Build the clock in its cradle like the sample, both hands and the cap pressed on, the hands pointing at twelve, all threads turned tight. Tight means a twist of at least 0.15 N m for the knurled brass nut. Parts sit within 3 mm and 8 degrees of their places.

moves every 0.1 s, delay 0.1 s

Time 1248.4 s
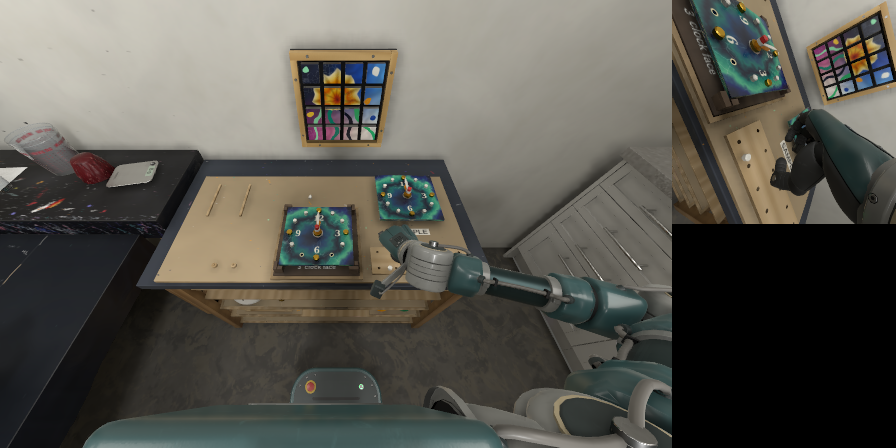C554 R538639327528594520454495589015t517526606i517568607m506543574r490540566l478540559e612583267 E500554

R500501494492509515500
R500500495493508513500e507488491
R500500496494507511500
R500500496495506509500
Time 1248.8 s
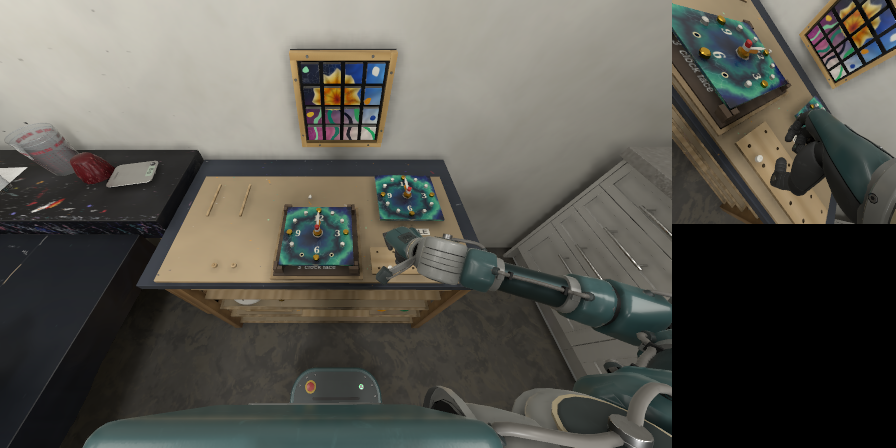C554 R537640325510599506467497594015t517526606i517568607m506543574r490540566l478540559e615580263 E500554

R499501496496504507500
R499500498498502504500
hold
hold
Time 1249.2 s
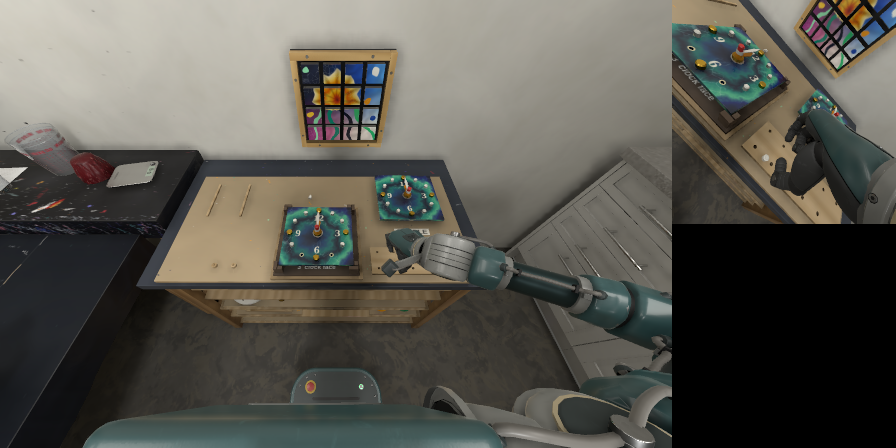C554 R537641324500600500473500596015t517526606i517568607m506543574r490540566l478540559e616578261 E500554

hold
Rt500500502i500501503
Rt501494509i499508511m499501511
Rt500481516i501522517m498514534
Rt499470515i503531513m499537546
